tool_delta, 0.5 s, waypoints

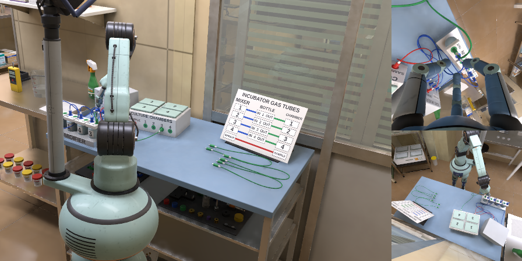R -399 694 1755, -38 93 -2, -93 -38 1, 29, tips 0 -22 147, 19 11 147, -19 11 147. Base. Camera 897, 2 42 91, 100 -5 0

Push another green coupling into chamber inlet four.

R487444486486481538501t500499499i500499500m500500500
